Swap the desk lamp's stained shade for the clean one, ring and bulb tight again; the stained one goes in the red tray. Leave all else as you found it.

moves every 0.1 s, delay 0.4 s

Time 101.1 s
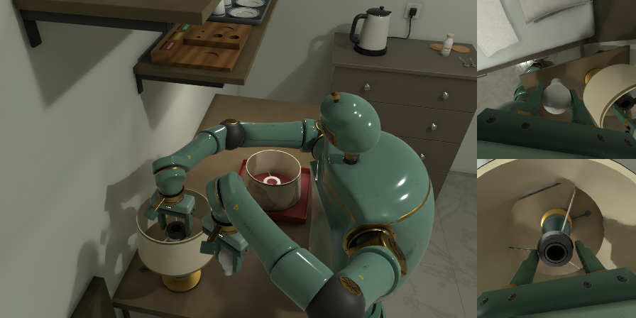C538 R457714441500600500402500519067e495672501 L495690394500600500423500564043e539640337

R500499500499447500500
R500499500499446500500
R501499500500447500500
R501499500500447501500
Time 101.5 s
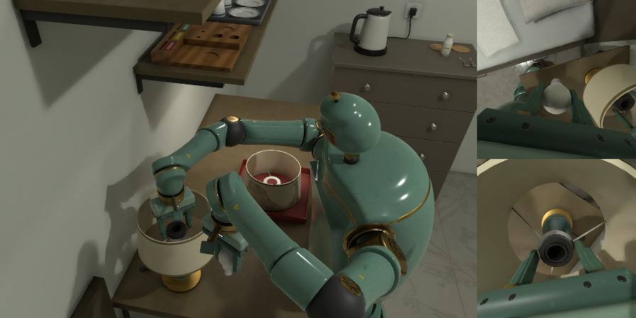C538 R457714441500600500420500440067e495670502 L495690394500600500423500564043e539640337

R501499500499446500500
R500499501499446500500
R500500500500446500500e501498500
R501499500500446500500
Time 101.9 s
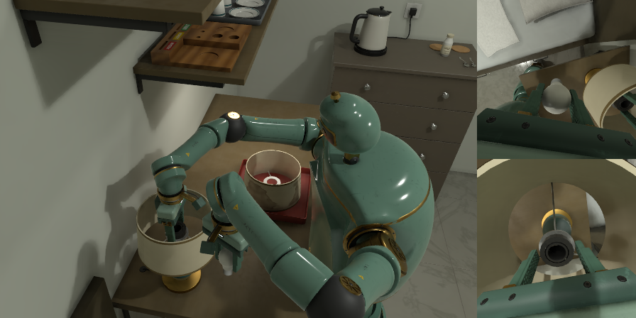C538 R457714441500600500489500401067e495666502 L495690394500600500423500564043e539640337

R501499500500446500500
R501499500500446500500
R501500500499446500500
R500499500499446500500
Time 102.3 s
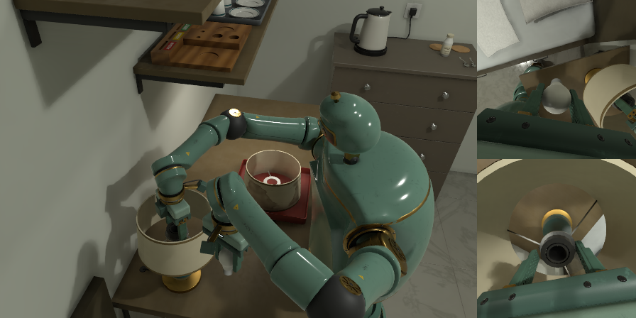C538 R457714441500600500566500425067e496664502 L495690394500600500423500564043e539640337

R500499501500446500500
R501499500500447500500
R501500500500448500500
R501499500500457500500
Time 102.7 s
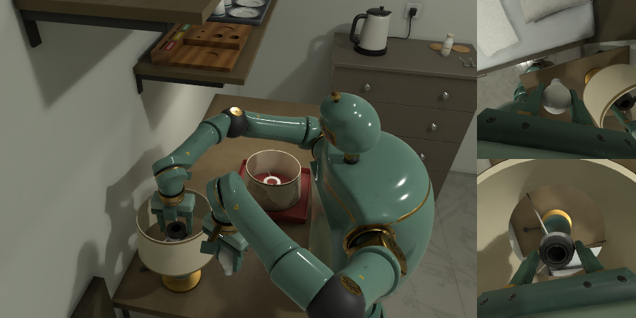C538 R457714441500600500600500498067e496662502 L495690394500600500423500564043e539640337

R501499500500469500474
R500499500500483500500
hold
R501500501500510499500
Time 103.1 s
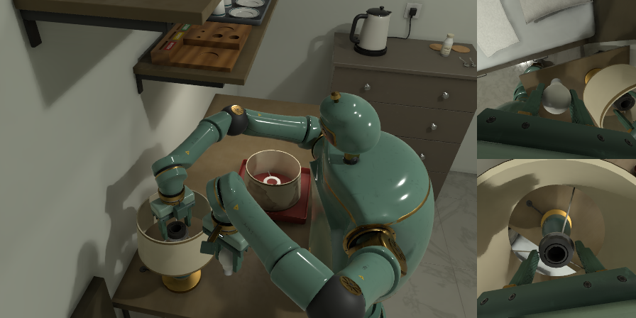C538 R457714441500600500570500571067e497660502 L495690394500600500423500564043e539640337

R501500501500524499500
R501500501501539500500e499504500
R501500501501550500500
R501500501501554500500
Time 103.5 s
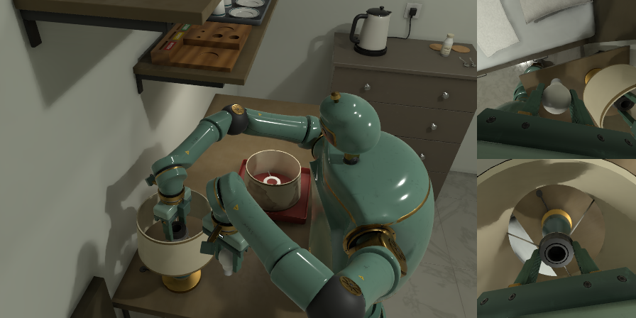C538 R457714441499600500546501589056e497659502 L495690394500600500423500564043e539640337

R501500501501554500500
R501500501501554499500
R500500501500555499500
R500500501500555499500e498508500
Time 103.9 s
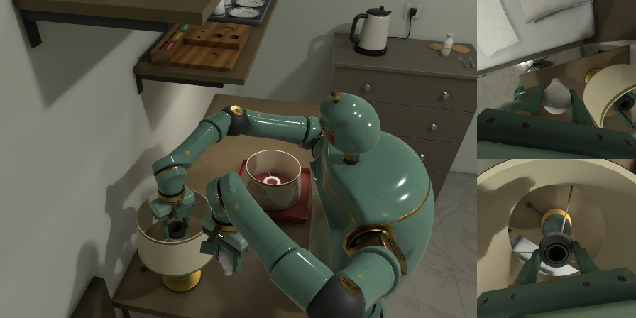C538 R457714441500600499585501552056e497661502 L495690394500600500423500564043e539640337

R500500501500554499500
R500500501500555499500
R500500501500555499500
R500500501500554500500
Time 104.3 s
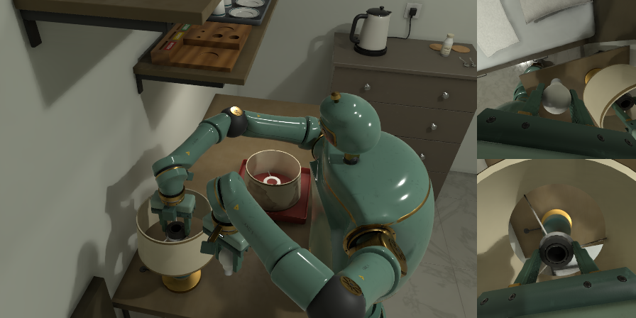C538 R457714441499600500596500472056e496662502 L495690394500600500423500564043e539640337

R500500501500555500500
R500499501500555500500
R500499501500555500500e498509499
R500499501500555500500
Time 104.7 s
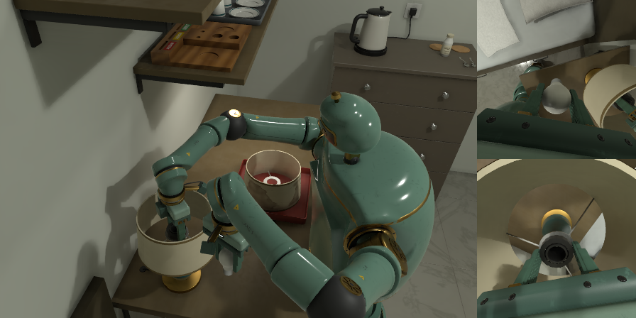C538 R457714441500600500544500410056e496665502 L495690394500600500423500564043e539640337

R500499501500555500500
R500499501500554500500
R500499502500554500500
R500499502500555500500
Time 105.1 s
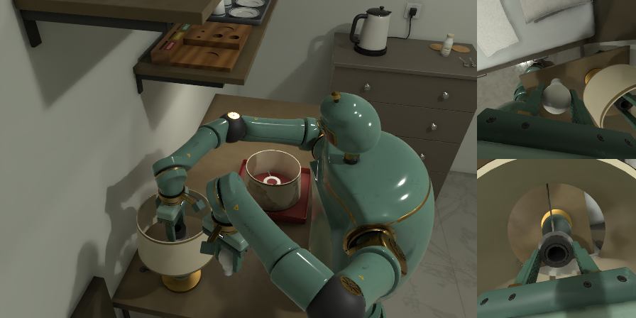C538 R457714441500600500463500407056e495668502 L495690394500600500423500564043e539640337

R500499501500555500500
R501499500500556499500
R500499500500556500500
R500499500500546500500
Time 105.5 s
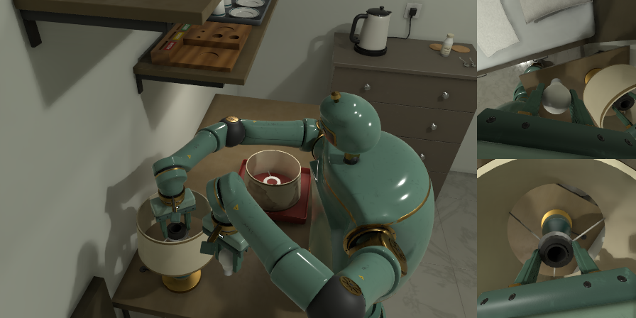C538 R457714441500600500406500465056e495671502 L495690394500600500423500564043e539640337

R500499500500534500500
R500499501500519500500e499506497
hold
R499500500500503500500
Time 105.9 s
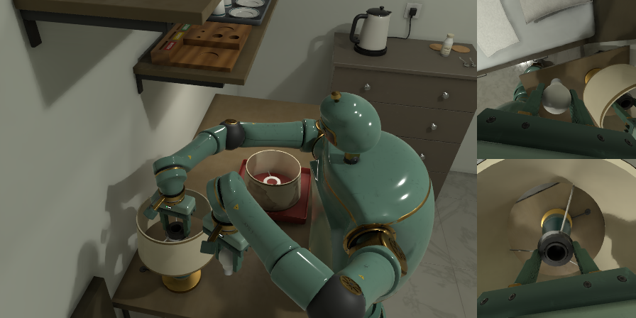C538 R457714441500600500410500543056e494674502 L495690394500600500423500564043e539640337

hold
R499500500500502500514
hold
hold
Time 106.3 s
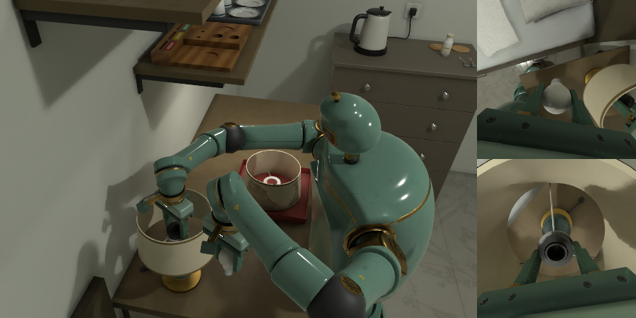C538 R457714441500600500427500568057e494676501 L495690394500600500423500564043e539640337

R501499500500500500500
R501497500
R501486500
R502474500
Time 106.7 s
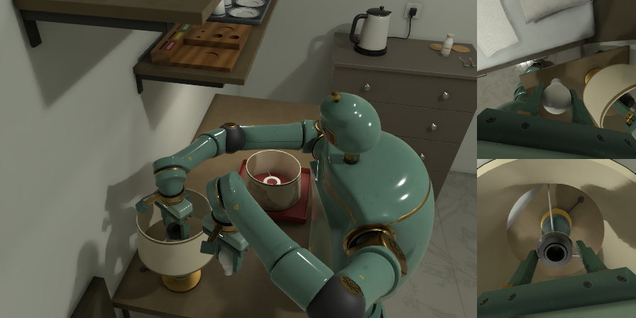C538 R457714441500600500428500569071e494676501 L495690394500600500423500564043e539640337

R507466501500498500500
R515463503500494500500
R527465506500490500500
R539471508500486500500
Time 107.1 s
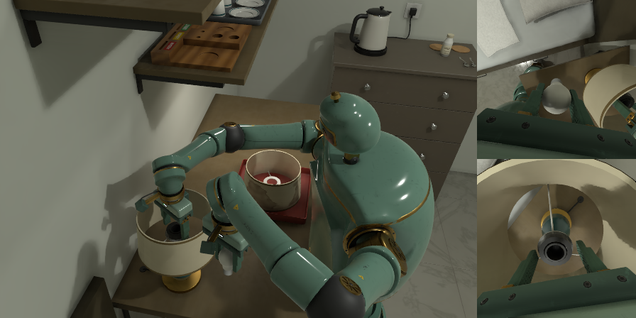C538 R457712441500600500428500569071e494674501 L495690394500600500423500564043e539640337

R546479508500484499500
R548485509500484499500 L500499501
R549491511500483499500 L493498505500501500500
R550496514500482499500 L483496510500503500500
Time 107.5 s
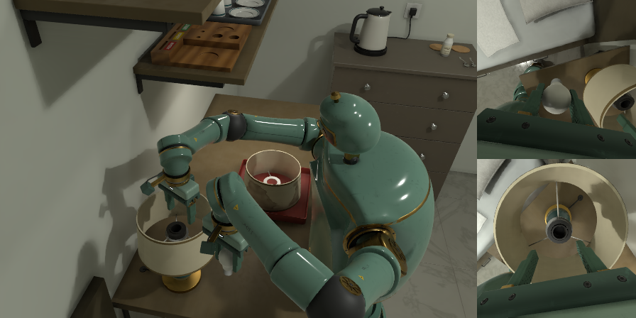C538 R464697443499600500422500563071e496664504 L495690394500600500423500564043e539640337

R549500518500483499500 L472494517500504500500
R548502521501483499500 L464493522500504501500
R547503523501484499500 L461492525500505501500
R545503523500485499500e499512513 L461491527501505501500
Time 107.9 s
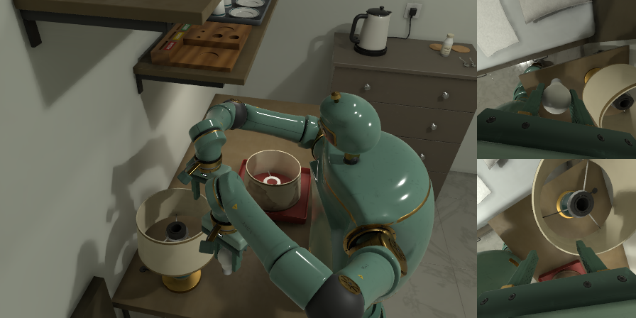C538 R484690446499600499409499542071e496661513 L494690395500600500424500565043e538639339

R535503520500489499500 L464489530501505501500
R525503514501492498500 L467489534500505501500
R514501507 L473494540500505501500
R505500503500499499500 L479499544500505502500
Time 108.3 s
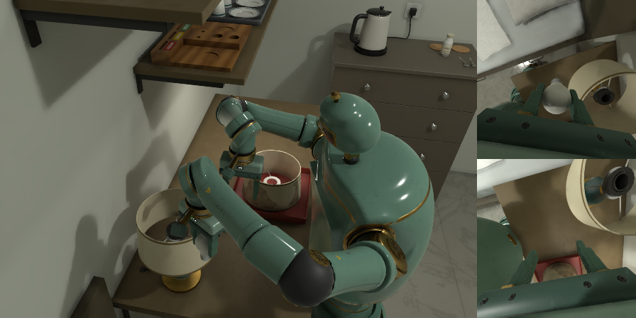C538 R505690455499600500402499518071e496663521 L479687404501600499428501570043e527638351

L484503545500505501500e483512544
R501500500 L487504544500505501500e483519542
L491504536501504501500e486519534
L494504524501502501500e491515523
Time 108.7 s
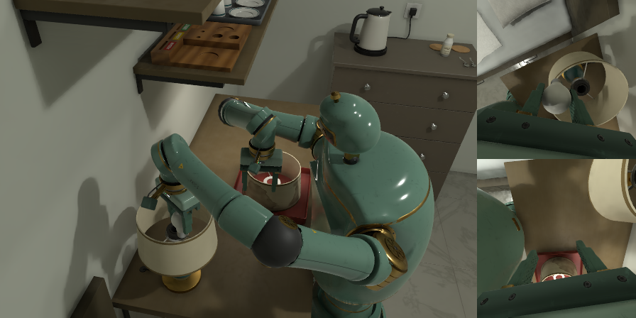C538 R516691461500600500400500505071e496666524 L465683418501600500434501575043e517638371

L497502512500501501500
hold
hold
hold
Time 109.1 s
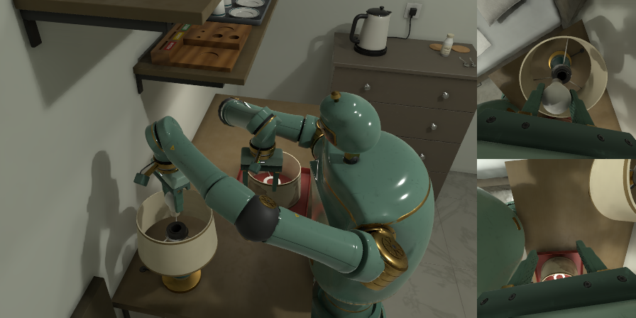C538 R516691462500600500400500505071e496666524 L458684437501600500439501579043e510645389

hold
hold
R501499500
hold
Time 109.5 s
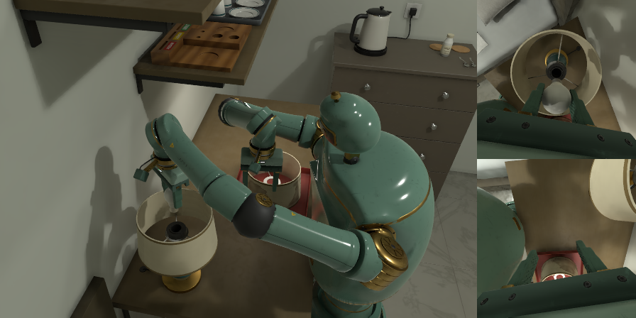C538 R516691461500600500400500505071e496666524 L457685440500600500440500580043e509647392

R501499499
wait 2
L501508500500499500500
L501519501500497500500
L500527500500497500500
L501530500500497500500
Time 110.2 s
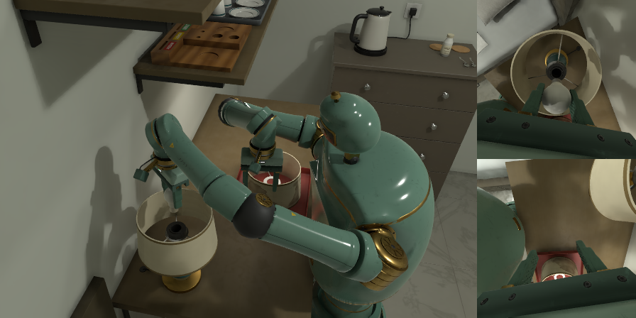C538 R516691461500600500400500505071e496666524 L457685440500600500440500580043e509647392

L501526500
L501520500501499500500
L501514500
L501510500
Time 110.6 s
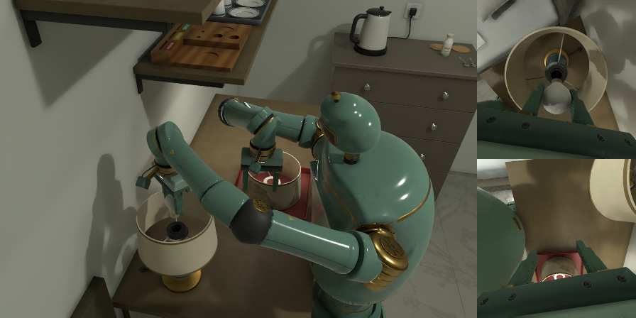C538 R516691461500600500400500505071e496666524 L457693440500600499437500578043e508650390

L500508500
L500508500
L501507500
L501506500
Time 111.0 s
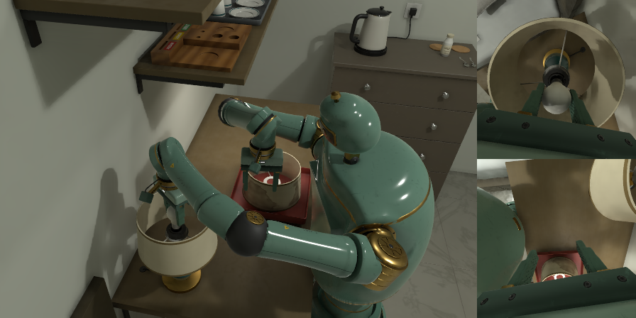C538 R516691461500600500400500505071e496666524 L458702440500600500436500577043e506655387

L501504500
hold
hold
L501503501500512500500
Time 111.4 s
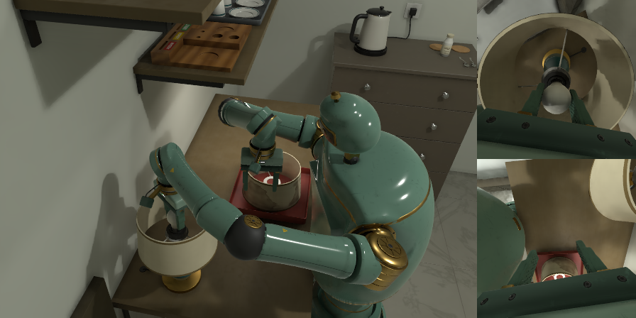C538 R516691461500600500400500505071e496666524 L457706440500600500436500577043e505657386

L501503501500525500500
L501503501500539500500
L502503501500550500500
L502503501500554500500
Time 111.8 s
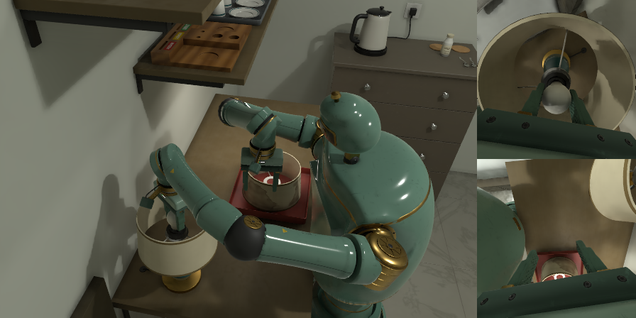C538 R516691461500600500400500505071e496666524 L457707440500600500436500576043e505657386

L502503501500554500500
L502503501500555500500
L502503500500556500500e496521502
L502503500500555500500
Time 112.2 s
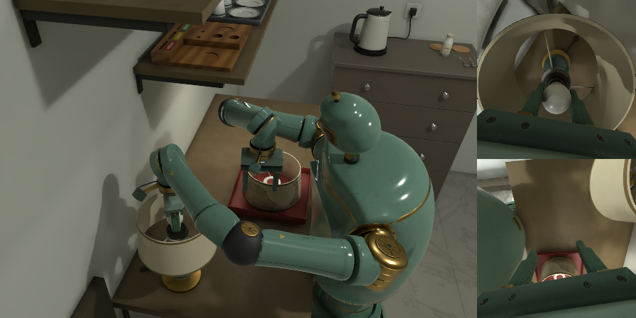C538 R516691461500600500400500505071e496666524 L457707440500600500486500599043e504662385

L502503500500555500500
L501502501500555500500
L501502500500555500500
L501503500500556500500e500509501
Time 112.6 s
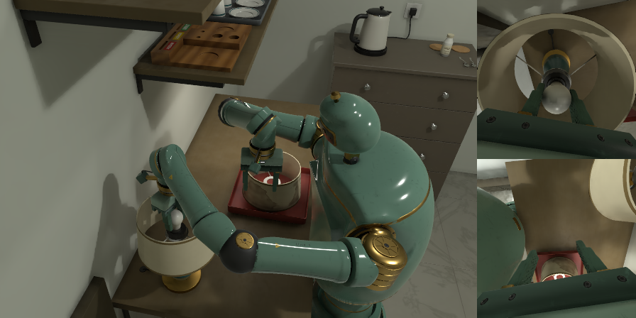C538 R516691461500600500400500505071e496666524 L457707440500600500563500577043e502669386

L501503500500556500500e500502499
R501500500 L501503500500555500500e500503499
L501503500500555500500e500503499
L501502500501555500500e500502498
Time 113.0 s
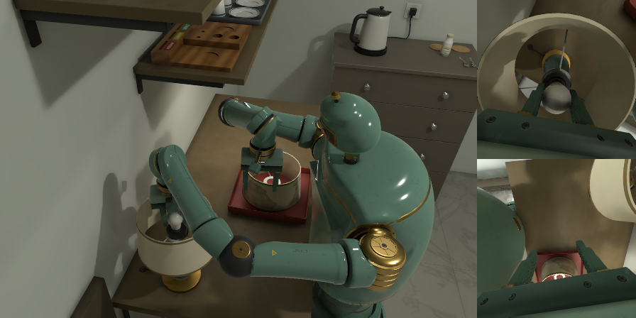C538 R516691461500600500400500505071e496666524 L457707440500600500600500505043e502675388

L501502500501555500500e500502498
L501503500501555501500e499503499
L501503501501555501500e500504499
L501503501501555500500e500504499
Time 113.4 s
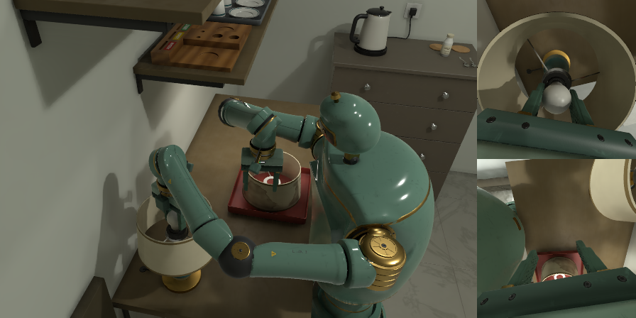C538 R517691461500600500400500505071e496666524 L457707440500600499571499429043e502675388

L501503501501556500500e500504499
L501503501501555500500e500504499
L501503501501553500500e500503498
L501502500501544499500
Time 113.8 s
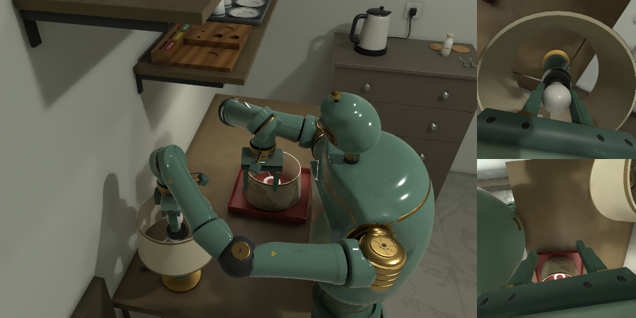C538 R517691461500600500400500505071e496666524 L457707440500600499496499400043e502675388

L501502500500532499500e500501499
L501502501500517500500
hold
hold
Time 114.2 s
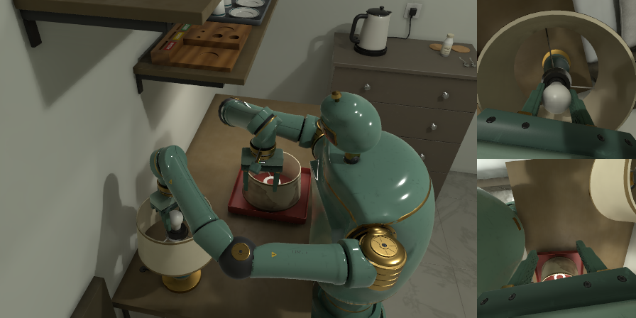C538 R517691461500600500400500505071e496666524 L457707440499600500424499435043e502676388

L501502501500500499513
L501502501500497499500
L501502500500487500500
L501500499500477500500
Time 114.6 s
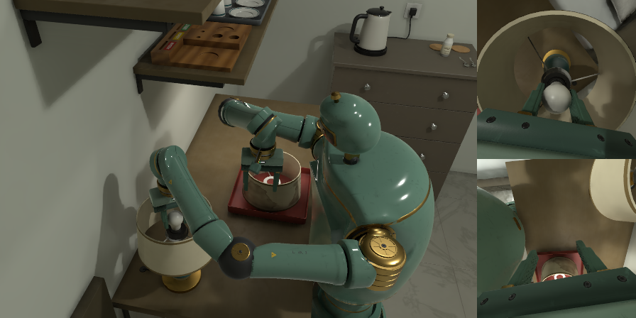C538 R517691461500600500400500505071e496666524 L457707440499600500408499460043e502676388

L501499500500464500500
L501498501500454500500
L501499500500449500500
L500499499500449500500
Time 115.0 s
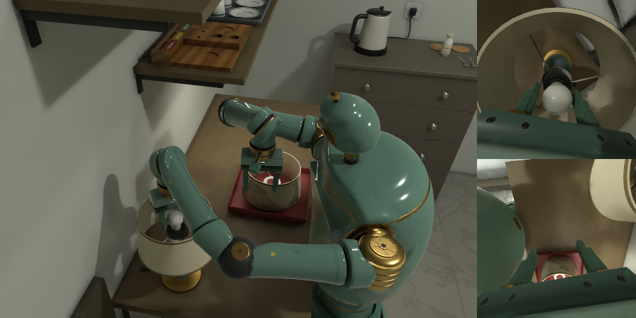C538 R516691461500600500400500505071e496666524 L457708440500600499412500453056e502675388

L500499500500449500500
L501499500500449500500
L501499500500449500500
L501498500500449500500
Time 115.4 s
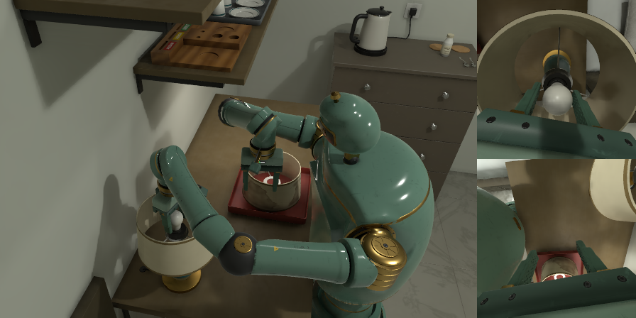C538 R516691461500600500400500505071e496666524 L457708440500600499459499409056e502670386

L501498500500448500500
L501499501500449500500
L500499500500449500500e505482504
L500499500500449500500
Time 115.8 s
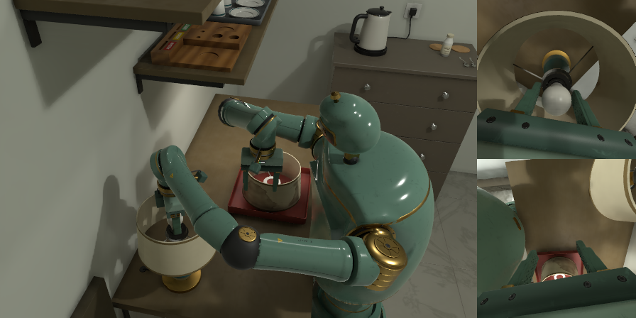C538 R517691461500600500400500505071e496666524 L457708440500600499535500406056e504663385

L501499500500449500500
L501499500500449500500
L500499500501449500500e502495500
L501499500501449500500e500499499
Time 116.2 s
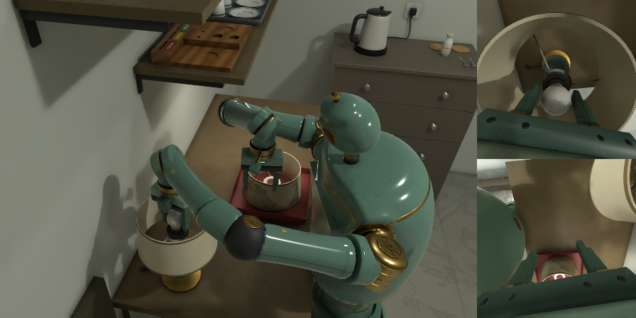C538 R516691461500600500400500505071e496666524 L457708440500600499591500459056e506656386

L501499499500449499500e500501499
L501499500500449499500e499501501
L501499501500449500500e499500502
L501500500500451500500e499501500
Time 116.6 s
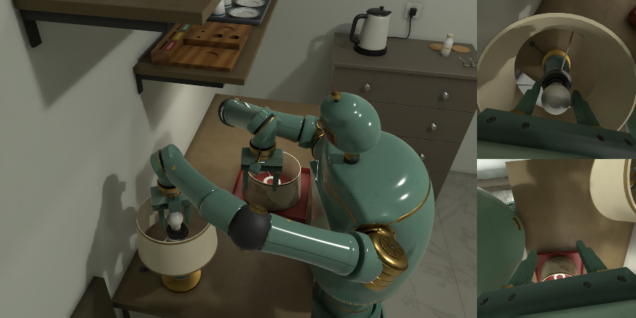C538 R517691461500600500400500505071e496666524 L457707440500600500593500537056e507651387

L500499500500460500500e498504499
L500498500500471500492
L501500500500483500500
L501500500500495500492
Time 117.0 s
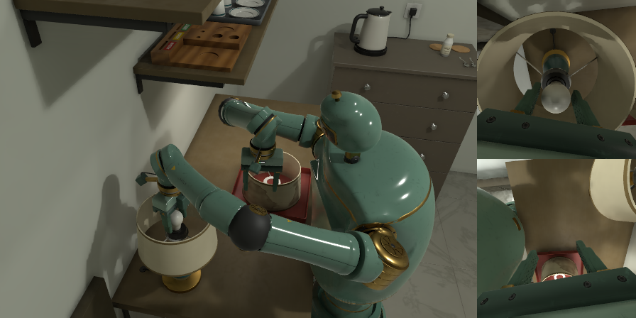C538 R517691461500600500400500505071e496666524 L458707440500600500540500592056e507651388

L500499500500509500500
L501499500500523500492
L501499500500537500500
L501499501500547500500
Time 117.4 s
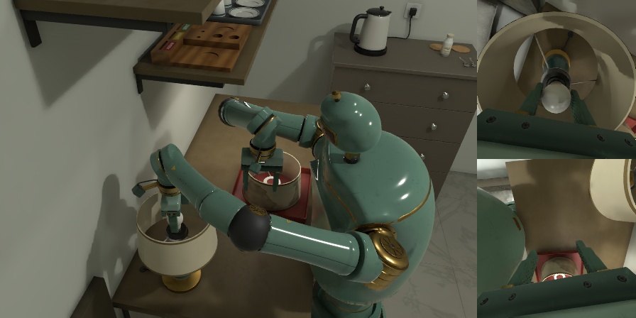C538 R517691461500600500400500505071e496666524 L457707440500600500495500600048e507651388

L501499501501552500500
L501499501501552500500
L501499501501553500500
L501499501501552500500
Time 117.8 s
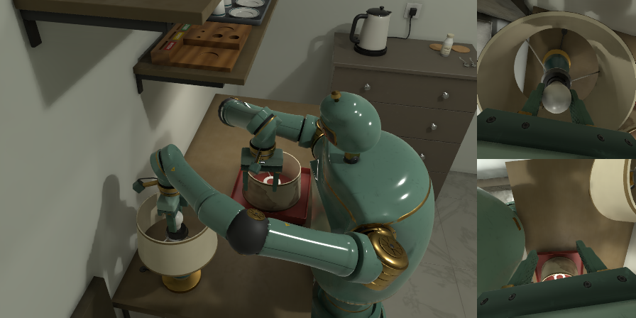C538 R516691461500600500400500505071e496666524 L457707440500600500526500596043e506654387

L501499501500552500500
L501499501500552500500
L501499501501552500500
L501499501501553500500
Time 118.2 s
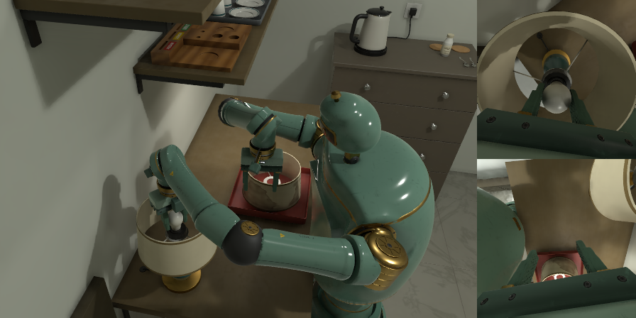C538 R516691461500600500400500505071e496666524 L457707440500600500587500549043e504661385

L502499501500553501500
L502499501500553501500
L502499501501552500500
L502499501501552500500
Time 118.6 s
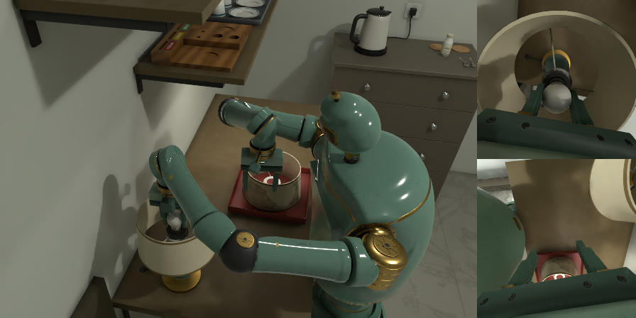C538 R516691461500600500400500505071e496666524 L457708440500600500596500473043e503668386

L502499501501552501500e499505500
L502499501501552501500e500501498
L502499501501553500500e500501499
L502499501501552500500e500502499
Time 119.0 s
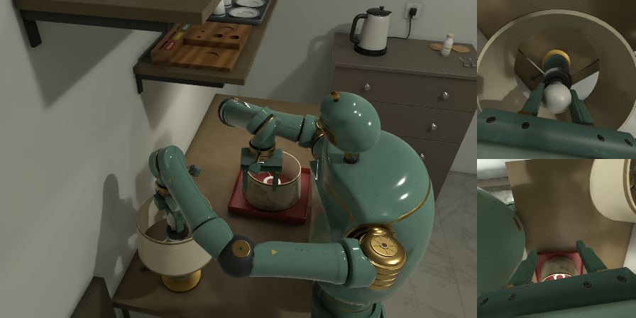C538 R516691461500600500400500505071e496666524 L457708440500600499547499412043e502674388

L502499500501552500500e500501498
L502499500501550500500e500500498
L502499500501541500500
L502499500501529499500e500501500
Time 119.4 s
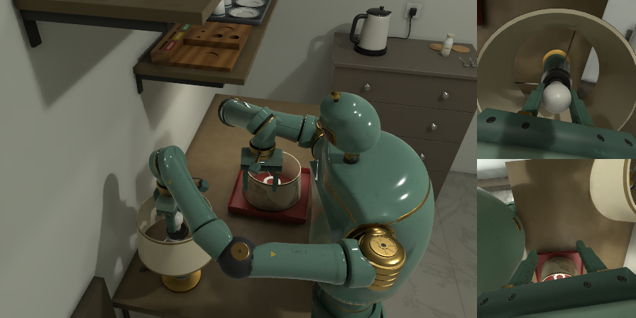C538 R516691461500600500400500505071e496666524 L457708440500600499470499405043e502676388

L502499500500516499500
hold
hold
L502499500501499500513
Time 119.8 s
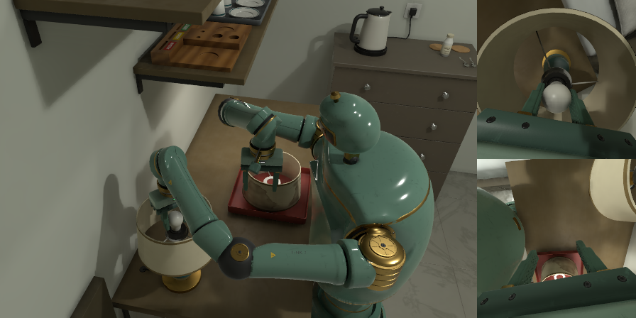C538 R516691461500600500400500505071e496666524 L457708440499600500414499448043e502677388

L502499500501496500500
L501499500500487499500
L501499500500477499500
L501500500500464500500
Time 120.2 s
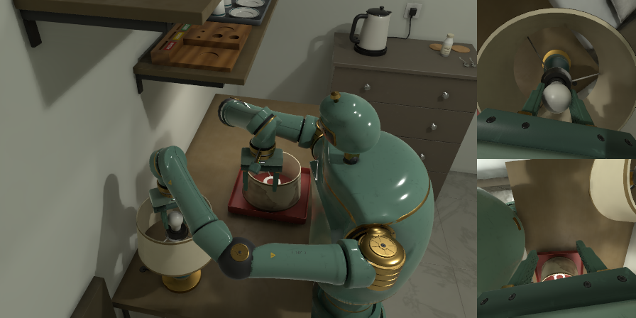C538 R516691461500600500400500505071e496666524 L457708440500600499408499461043e502677388

L501499500500453500500
L501499500500449499500
L500499500500449500500
L500499500500449500500
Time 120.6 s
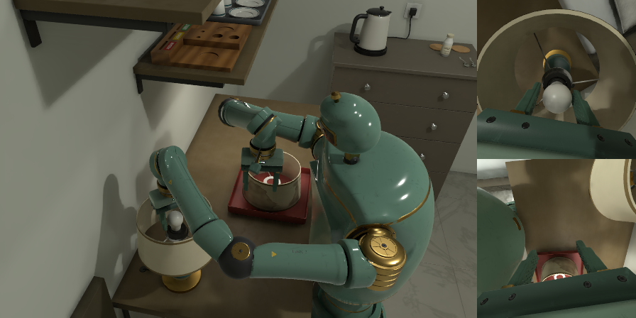C538 R516691461500600500400500505071e496666524 L457708440500600500417500444056e502675387

L501499499500449500500
L501499500500449500500
L501499500500449499500
L500499500500449499500
